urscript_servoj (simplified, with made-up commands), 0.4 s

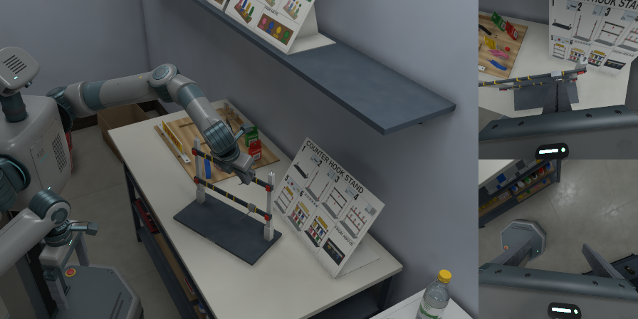R joints 102 83 -77 138 -70 105 -123, 354 -409 1014, 0 0 -100, 0 -100 0, 128. L joints 110 -2 -108 59 -89 97 -65, 753 30 1039, 25 40 -88, 86 -52 1, 2. Torso joints 635. Base. Camera 876 -1140 1999, -10 80 -60, 99 12 0
right: servoj([1.7766, 1.4494, -1.3410, 2.4003, -1.2269, 1.8402, -2.1401])
right: rq_move(0)
left: servoj([1.9141, -0.0279, -1.8804, 1.0378, -1.5581, 1.6890, -1.1274])
left: rq_move(250)
set_torso([0.635])
set_base([0.000, 0.000, 0.0000])

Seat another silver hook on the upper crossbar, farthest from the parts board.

left: servoj([1.9142, -0.0222, -1.8812, 1.0450, -1.5592, 1.6877, -1.1257])
left: rq_move(254)
set_base([0.000, 0.000, 0.0004])
